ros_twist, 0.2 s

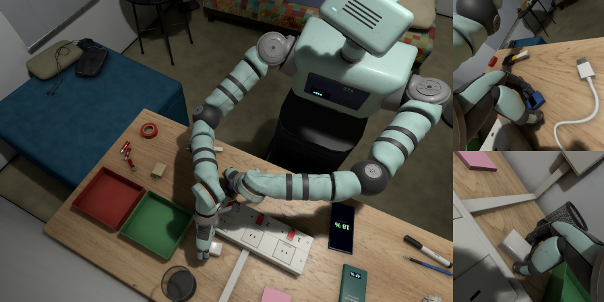R 719 -159 15, 0 1 -100, 97 23 1, 35, tips 13 15 104, 20 63 105, 6 63 105. L 502 -178 12, 0 0 -100, 41 91 0, 31, tips 12 -16 105, 20 -60 105, 5 -60 105. Camera 856 -23 881, -45 -23 -86, -46 89 0

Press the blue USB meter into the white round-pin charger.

right_twist: {linear: {x: 0.000, y: 0.000, z: 0.000}, angular: {x: 0.00, y: 0.00, z: 0.00}}
right_gripper: {position: 0.028}
right_thumb: {thumb_x: 0.001, thumb_y: 0.002, thumb_z: 0.000}
right_index: {index_x: 0.000, index_y: -0.016, index_z: 0.000}
right_middle: {middle_x: 0.000, middle_y: -0.016, middle_z: 0.000}
left_twist: {linear: {x: 0.000, y: 0.000, z: 0.000}, angular: {x: 0.00, y: 0.00, z: 0.00}}
left_gripper: {position: 0.012}
left_thumb: {thumb_x: 0.000, thumb_y: -0.007, thumb_z: 0.001}
left_index: {index_x: 0.000, index_y: 0.013, index_z: 0.000}
left_middle: {middle_x: 0.000, middle_y: 0.017, middle_z: 0.000}
